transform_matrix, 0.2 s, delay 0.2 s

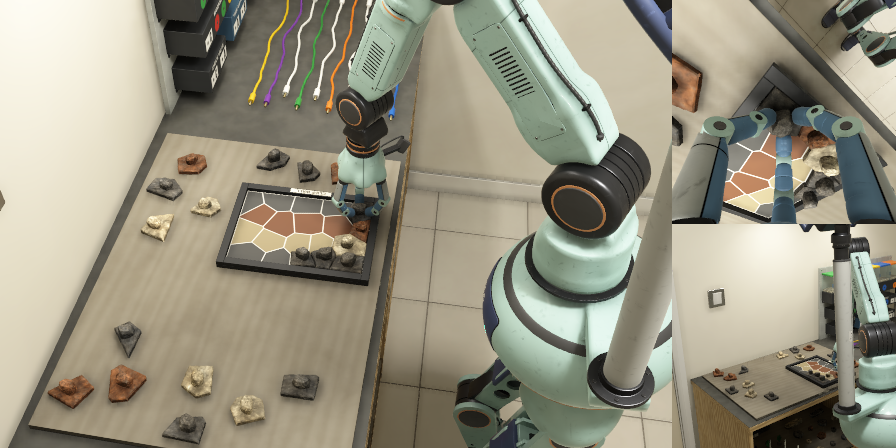R 348 -183 46, 0 0 -100, -20 98 0, 21, tips 0 -18 146, 16 9 146, -18 10 146. Base. Camera 222 876 1145, 11 -67 -73, -99 -17 1
matrix: -0.980 -0.200 0.001 0.348 -0.200 0.980 -0.005 -0.183 0.000 -0.005 -1.000 0.046; gripper: 0.021; thumb: 0.000 -0.018 0.146; index: 0.016 0.009 0.146; middle: -0.018 0.010 0.146
base: 0.000 0.000 0.000

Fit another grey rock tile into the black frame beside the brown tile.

matrix: -0.981 -0.196 0.001 0.349 -0.196 0.981 -0.004 -0.183 0.000 -0.004 -1.000 0.069; gripper: 0.047; thumb: 0.000 -0.031 0.147; index: 0.027 0.016 0.146; middle: -0.027 0.015 0.146
